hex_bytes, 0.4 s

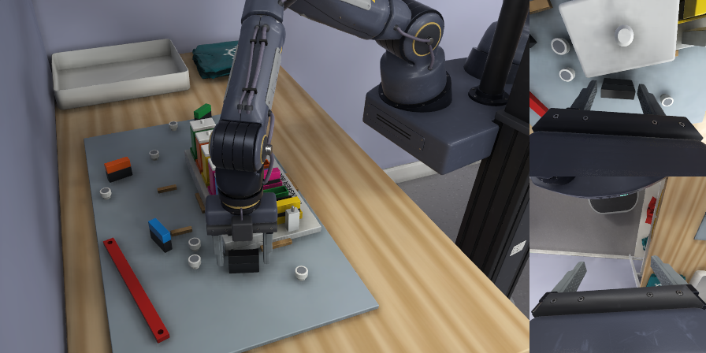R 328 262 1291, 0 100 0, -87 0 -50, 110. L -36 602 589, 1 100 0, 100 -1 6, 68. Base. Camera 644, 0 59 81, 100 0 0

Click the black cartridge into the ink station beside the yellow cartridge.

8008008008008008000007FC804806816804800A51800800800
